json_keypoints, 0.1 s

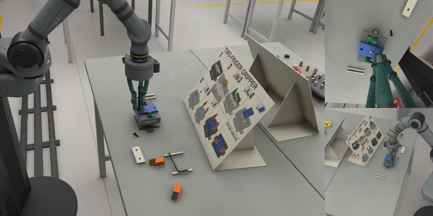R 527 -41 78, 1 0 -100, -18 -98 0, 16. Base. Camera 571 -1046 777, 4 82 -57, 100 -1 6
{"arm": {"points": [525.9, -40.1, 198.4, 530.1, -23.1, 78.4, 523.8, -58.2, 78.4]}, "base": [0.0, 0.0, 0.000]}

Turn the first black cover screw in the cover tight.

{"arm": {"points": [525.9, -41.4, 198.5, 521.6, -24.3, 78.4, 532.5, -58.2, 78.5]}, "base": [-0.1, 0.2, 0.000]}
